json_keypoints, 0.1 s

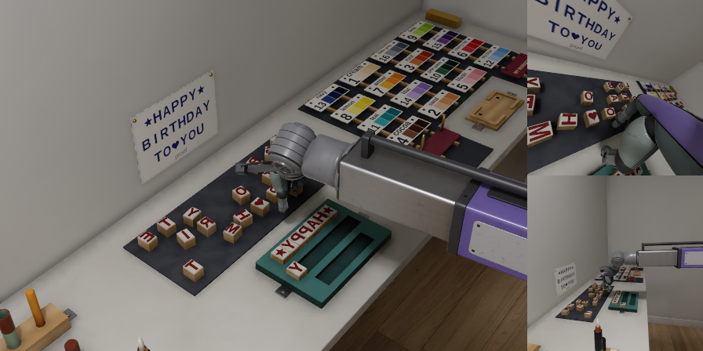R 768 96 863, -1 1 -100, 75 -66 -1, 18, tips 15 22 122, 15 73 123, 6 36 87, -8 31 78, -18 32 70. Base. Camera 38 776 1743, 58 -51 -64, -67 -74 -2
{"arm": {"points": [768.2, 95.0, 983.4, 753.3, 108.5, 863.6, 781.7, 83.5, 863.3], "thumb": [14.9, 21.9, 121.8], "index": [15.0, 73.1, 123.2], "middle": [6.3, 36.2, 86.8], "ring": [-8.4, 31.3, 78.1], "little": [-18.3, 32.3, 70.1]}, "base": [0.0, 0.0, 0.000]}

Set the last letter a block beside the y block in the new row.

{"arm": {"points": [816.0, 66.3, 982.3, 806.6, 82.3, 862.3, 825.8, 49.8, 862.4], "thumb": [14.6, 21.3, 121.8], "index": [14.6, 73.5, 123.2], "middle": [6.3, 35.6, 86.3], "ring": [-8.4, 31.2, 77.9], "little": [-18.0, 32.5, 70.5]}}
